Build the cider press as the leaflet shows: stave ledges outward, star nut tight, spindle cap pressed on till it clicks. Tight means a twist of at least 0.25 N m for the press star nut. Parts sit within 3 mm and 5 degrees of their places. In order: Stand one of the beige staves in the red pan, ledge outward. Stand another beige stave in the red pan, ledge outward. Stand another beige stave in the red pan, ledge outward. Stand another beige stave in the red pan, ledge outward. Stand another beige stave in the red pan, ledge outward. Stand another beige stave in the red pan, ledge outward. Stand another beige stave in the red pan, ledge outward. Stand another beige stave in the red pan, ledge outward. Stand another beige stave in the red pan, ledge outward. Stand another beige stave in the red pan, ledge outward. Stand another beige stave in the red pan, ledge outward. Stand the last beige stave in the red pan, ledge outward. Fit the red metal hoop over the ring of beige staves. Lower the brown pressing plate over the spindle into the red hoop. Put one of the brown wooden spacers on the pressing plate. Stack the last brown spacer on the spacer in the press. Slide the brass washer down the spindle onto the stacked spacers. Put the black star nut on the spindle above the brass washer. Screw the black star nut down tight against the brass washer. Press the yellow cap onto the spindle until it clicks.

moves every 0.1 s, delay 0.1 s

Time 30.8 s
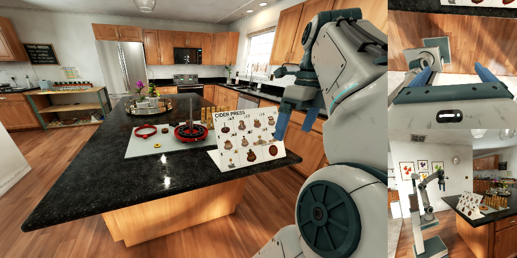C526 R571548332500600500591500542110e540534263 E475526

hold
B500500499
B501500495
B501500490
B502500484
B502500479
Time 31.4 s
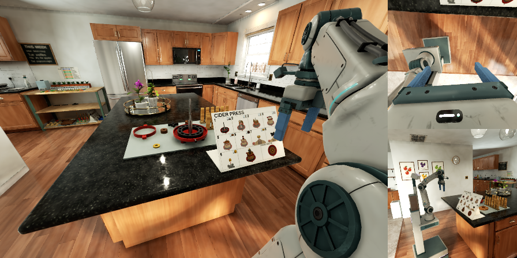C526 R571548332500600500591500542110e540534263 E475526

B503500473
B503500469
B504500465
B505500461
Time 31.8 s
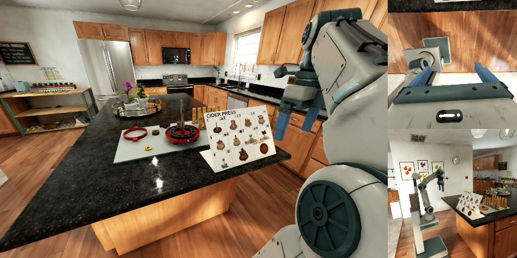C526 R571548332500600500591500542110e540534263 E475526

B506500456
R501500500 B506500451
B506500447
B506500443
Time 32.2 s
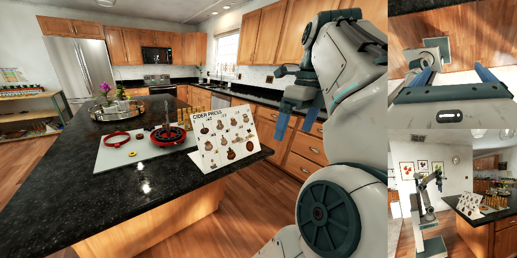C526 R571548332500600500591500542110e540534263 E475526

B507500440
B508499436
B508499432
B508499428
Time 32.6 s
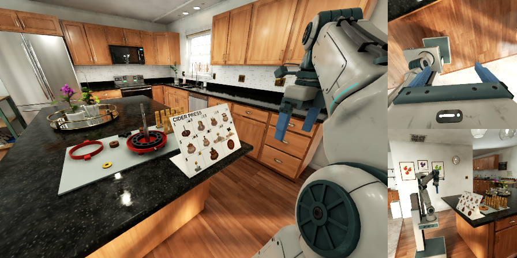C526 R571548332500600501591500542110e540534263 E475526

B508499426
B509499424
B509499421
B510499419
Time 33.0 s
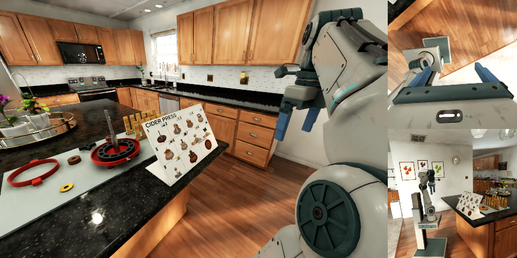C526 R571548332500600500591500542110e540534263 E475526

B510499417
R500500500 B510499415
B510499414
B510499413
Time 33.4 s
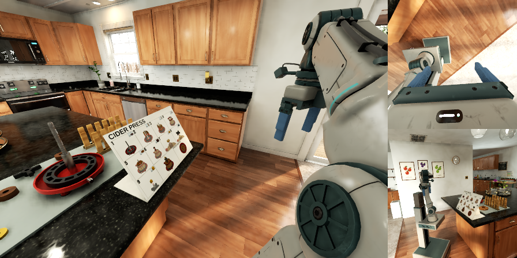C526 R571548332500600501591500542110e540534263 E475526

R500500500 B510499412
B510499412
B510499412
B510499412
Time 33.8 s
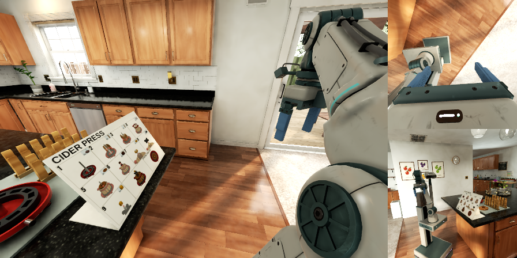C526 R572548332500600501591500542110e540534263 E475526

B510499412
B510499413
B510499414
B510499416
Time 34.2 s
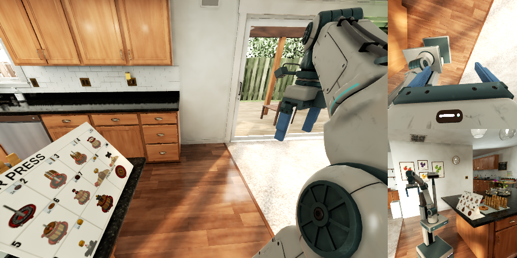C526 R572548332500600501591500542110e540534263 E475526

B510499417
B509499419
B509499421
B509499425
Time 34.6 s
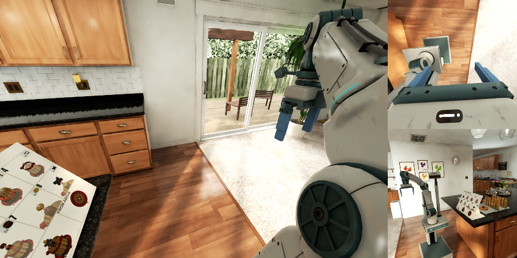C526 R572548332500600501591500542110e540534263 E475526

B508499427
B508499430
B508499433
B507499437
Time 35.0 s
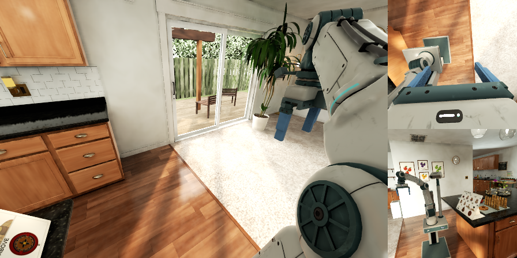C526 R572548332500600501591500542110e540534263 E475526

B507499440
B506499443
B506499448
B506499452
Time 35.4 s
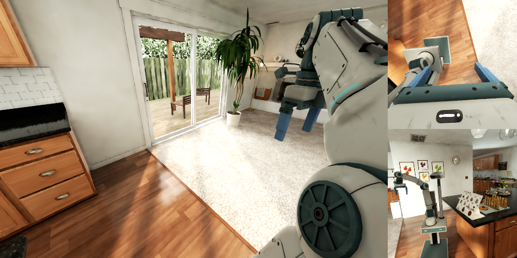C526 R572548332500600500591500542110e540534263 E475526

B505499456
R499500501 B504499461
B504499466
B503499470
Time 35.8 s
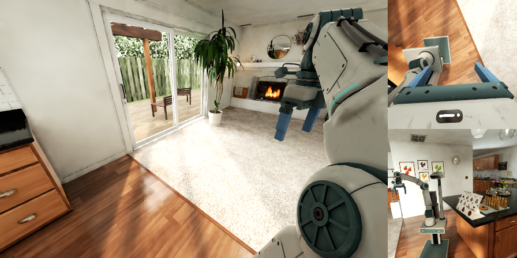C526 R571548332500600501591500542110e540534263 E475526

B503499475
B502499480
B502499484
B501499489
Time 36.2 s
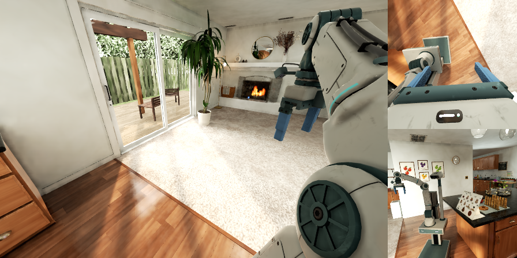C526 R571548332500600500591500542110e540534263 E475526

hold
B500499500
B501499505
B503499511
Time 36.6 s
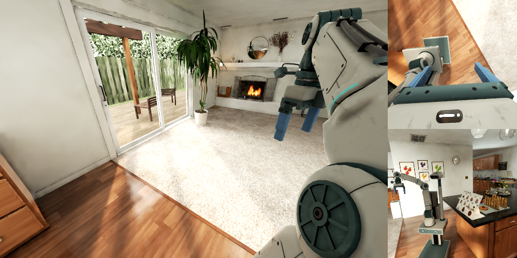C526 R571548332500600501591500542110e540534263 E475526

B505499518
B507499524
R499500501 B508499530
B509499535
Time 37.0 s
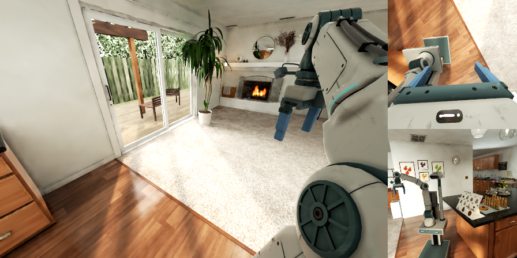C526 R571548332500600501591500542110e539534264 E475526

B511500540
B513500546
B514500552
B515500557
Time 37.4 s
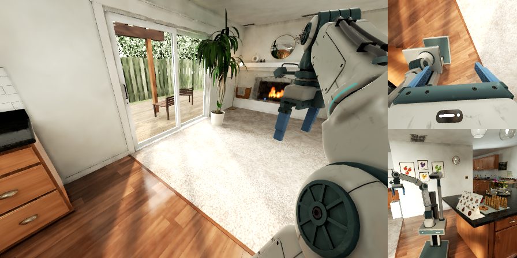C526 R571548332500600501591500542110e539534264 E475526

B516500562
B518501567
R499500500 B519501572
B520501576
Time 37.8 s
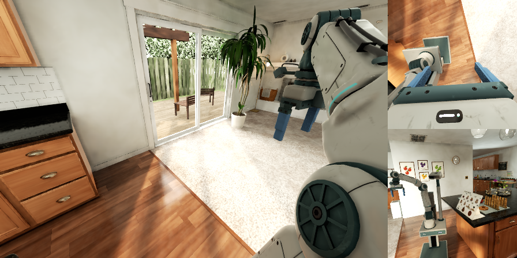C526 R571548332500600501591500542110e539534264 E475526

B521501579
B523502583
B524502587
B524502589
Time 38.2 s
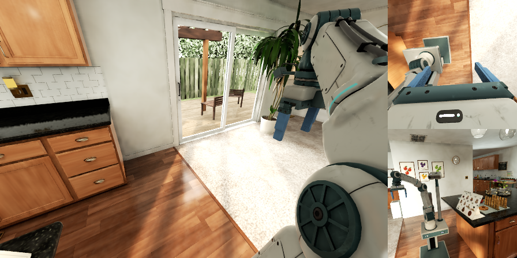C526 R571548332500600501591500542110e539534265 E475526

B524502590
B525503593
B526503595
B526503595
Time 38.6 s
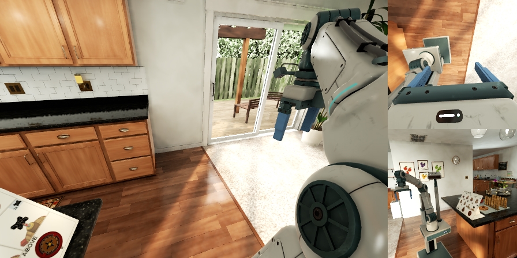C526 R571548332500600500591500542110e539534265 E475526

B526503594
B527503594
B527503594
B527504593
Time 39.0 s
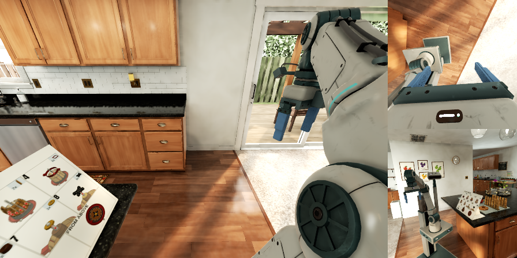C526 R571548332500600500591500542110e539534265 E475526

B526504592
B526504589
B526503586
B525503584
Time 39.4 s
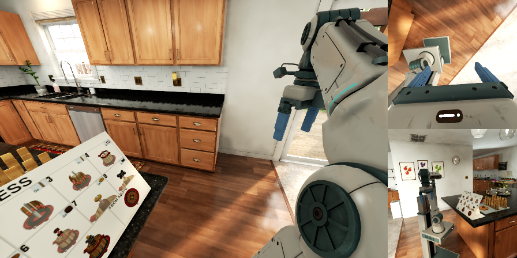C526 R571548332500600500591500542110e539534265 E475526

B525503582
B524503580
B523503576
B522503573
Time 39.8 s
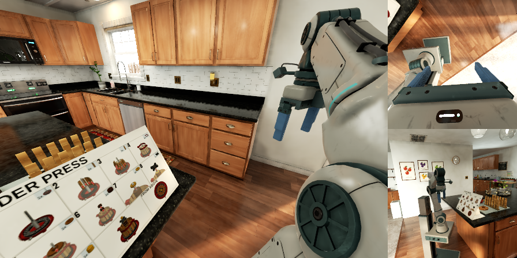C526 R571548332500600500591500542110e539534264 E475526

B521503570
B521503567
B520503564
B518503560
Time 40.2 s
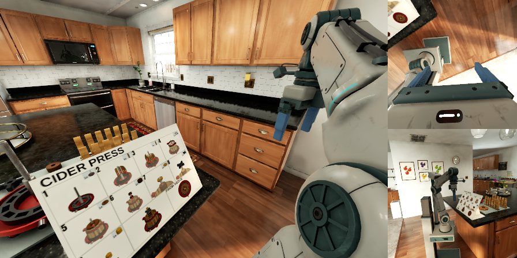C526 R571548332500600500591500542110e539534264 E475526

B516502555
B515502552
B515502549
B514502546
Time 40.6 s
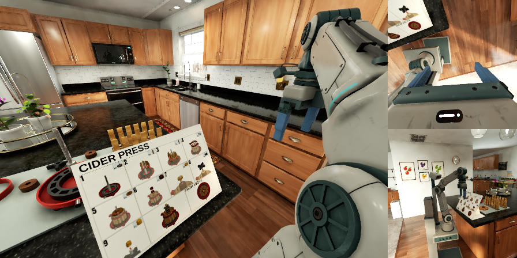C526 R571548332500600500591500542110e540534263 E475526

B512502539
B510502534
R501500499 B508502530
B507502526
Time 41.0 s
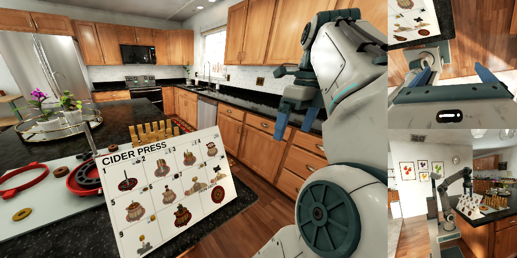C526 R571548332500600500591500542110e539534264 E475526

B505502521
B504502516
B503502511
B501502507
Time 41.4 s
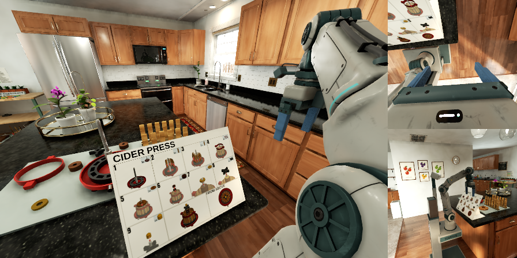C526 R571548332500600501591500542110e540534263 E475526

hold
hold
hold
B500500500
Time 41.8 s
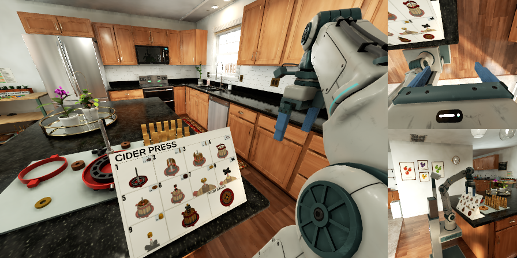C526 R571548332500600500591500542110e540534263 E475526

R500498500
R500494500e500494500
R500490500e500489499
R500485500e501484499
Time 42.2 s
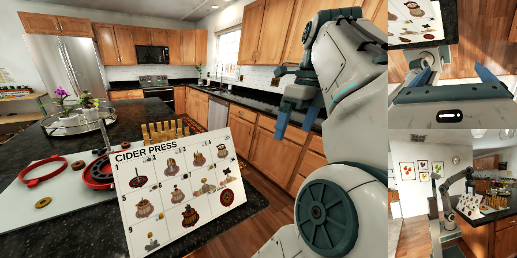C526 R571547332500600501591500542110e540533263 E475526

R500481500e500481500
R500477500e499479502
R500474500e498479504
R500475500e498479503
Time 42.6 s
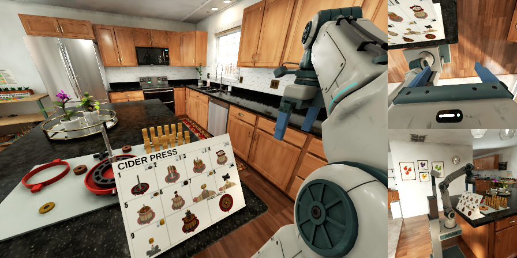C526 R571547332500600501591500542110e539532264 E475526

R500479500e499479501
R500480500e500479500
R500479500e500479500
R500480500e501479499
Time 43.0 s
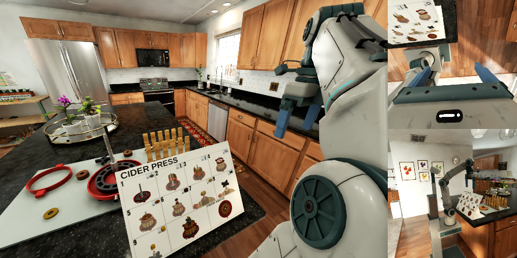C526 R571546332500600500591500542110e539532264 E475526

R500480500e500479500
R500480500e500479500
R500479501e500479500
R500478500e500479501
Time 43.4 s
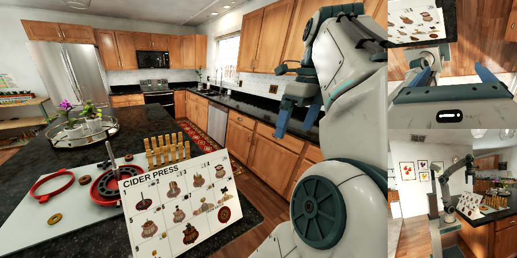C526 R571546332500600501591500542110e539534264 E475526

R500479500e500479500
R500479500e500479500
R500480500e501479499
R500480500e501479499
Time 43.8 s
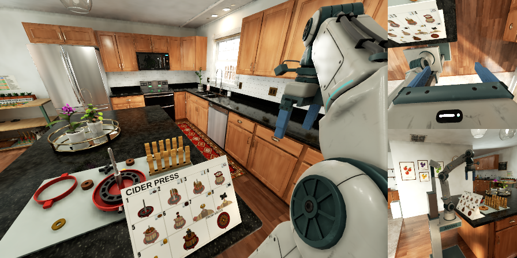C526 R571546332500600500591500542110e539534264 E475526

R500479500e500479500
R500479500e500479500
R500479500e500479500
R500479500e500479500
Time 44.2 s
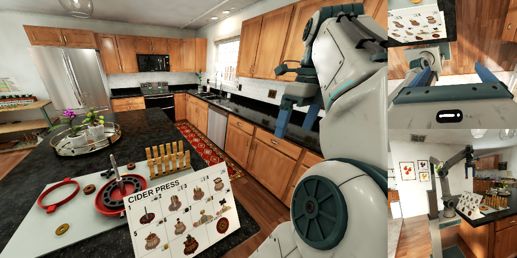C526 R571546332500600500591500542110e539532264 E475526

R500479500e500479500
R500480500e500479500
R500480500e500479499
R500481500e501479498
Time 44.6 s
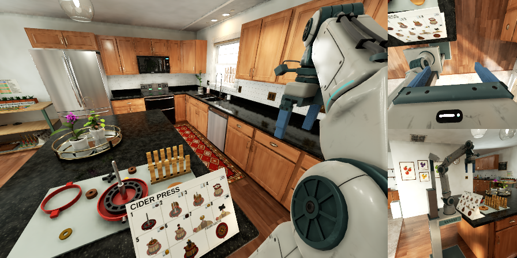C526 R571546332500600500591500542110e539532264 E475526

R500484500e503480496
R500489500e502484496
R500493500e501491498
R500497500e500498500
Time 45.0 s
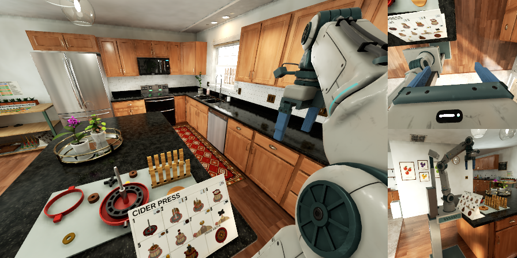C526 R571548332500600500591500542110e540534263 E475526

hold
hold
hold
E505503
E526513
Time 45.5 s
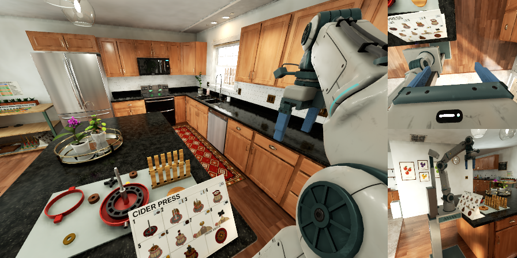C526 R571548332500600501591500542110e540534263 E475526

E558530
E590546
E609556
E609555
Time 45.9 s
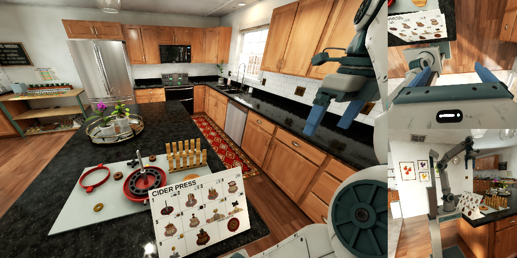C533 R595545311500600501598500518110e548531253 E489533

E589545
E555528
hold
hold
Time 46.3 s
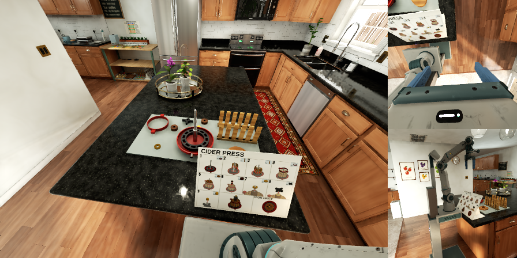C544 R619541274500600501598500482110e554526236 E510543

hold
hold
hold
hold
R494507514500501500460
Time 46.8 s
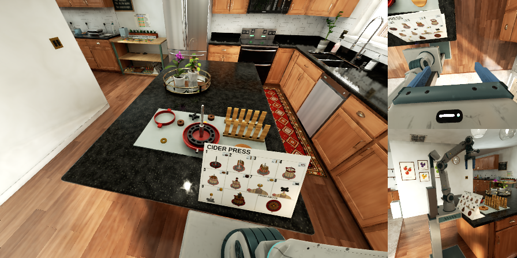C544 R620541273500600501598500480109e554526235 E511544

R486516529501502500460
R479524542502505500460
R475528548503508499464
R472531550503511499500
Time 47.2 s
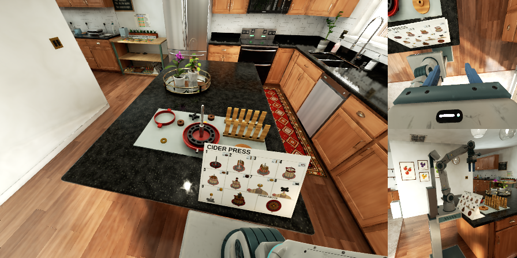C544 R611551291501600503596500472033e552526234 E511544

R470532551505514498500
R470532551506517498500
R471532551506518498500
R472532552506519497500
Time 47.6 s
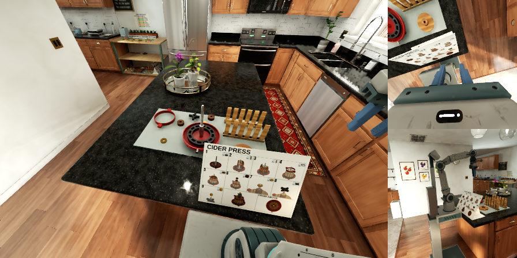C544 R600563310505599509588500452033e550526235 E511544

R472532552506520496500
R472532551506521496500
R474533552506521495500
R475533553506520495500
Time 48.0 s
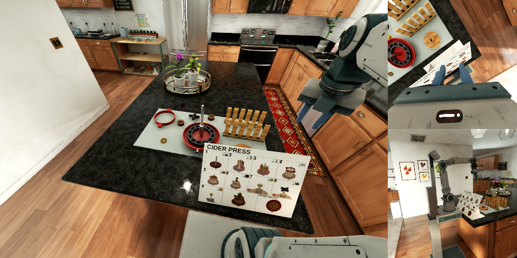C544 R588577333515598513569499428033e548525243 E511544

R475533553505520495500
R476533552505520494500
R478533553504520494500
R479533553504520494500
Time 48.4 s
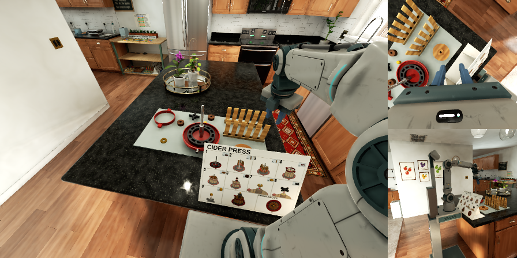C544 R578591355527595513544499410033e547524262 E511544

R480534553503519493500
R480534553503518493500
R481535553502518494500
R482536552502518494500
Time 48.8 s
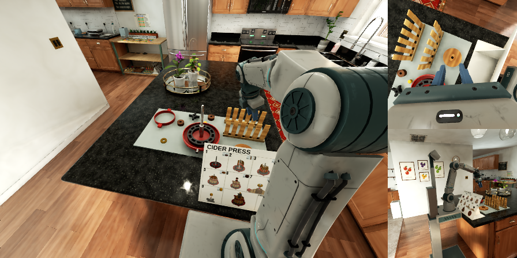C544 R570606377538592506518499402033e545531289 E511544

R484537552501518493500
R485538550501517494500
R486540549501516494500
R488543546500514495500
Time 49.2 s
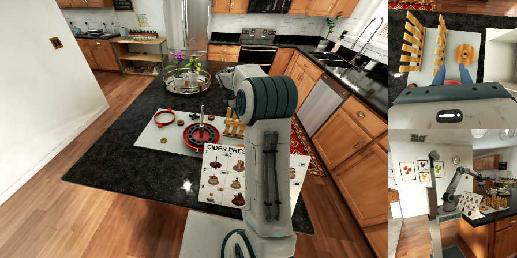C544 R563622399547588496492500400033e538548316 E511544

R489544541500512495500
R494540528500509496500
R497531514
R499517505501501500500
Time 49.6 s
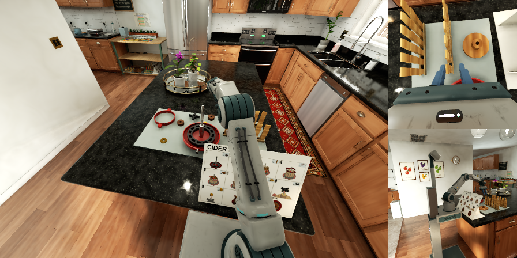C544 R560639411550586488478499402033e534568333 E511544

hold
R500500500500500500500
hold
hold
R502496503
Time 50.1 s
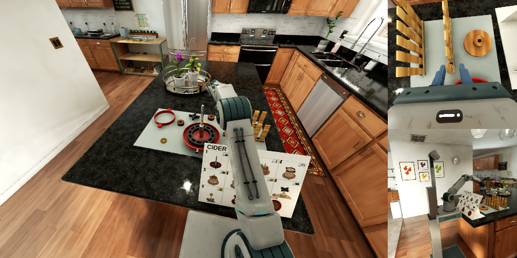C544 R559640412550586488478500402033e533569333 E511544

R504493505501500500500
R505496505
R505501504501500500500
hold
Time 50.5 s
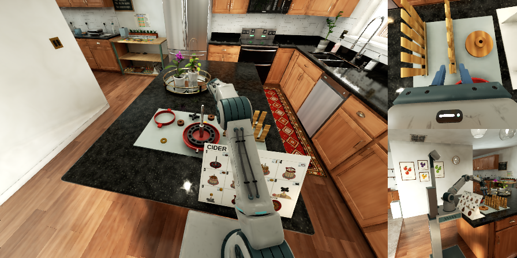C544 R561639414550586489478501402033e534570334 E511544

R501501501
hold
hold
R500508501500499499500
R500516502
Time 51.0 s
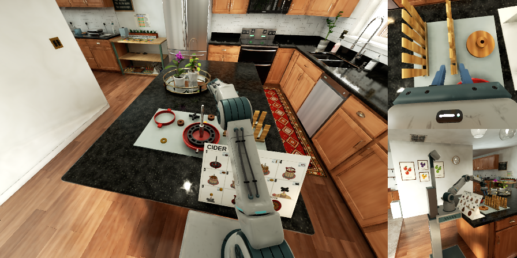C544 R561640414551586490479501402033e534570335 E511544

R500518501
R500514500
R500510499
R500508500
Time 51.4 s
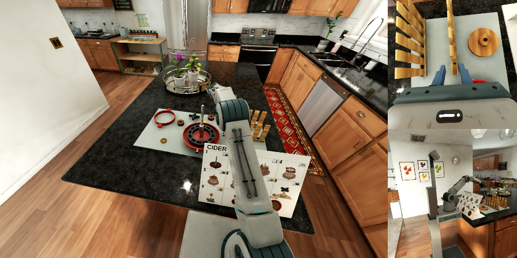C544 R561647415551585490479501402033e533572336 E511544

R500505500
R500503500
hold
hold
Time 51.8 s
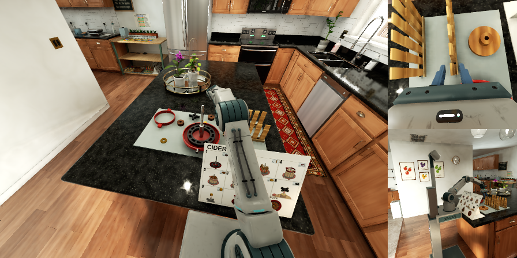C544 R561648415551585490479501402033e533573336 E511544

R500500500501500500466
hold
R500499500500500500500
hold
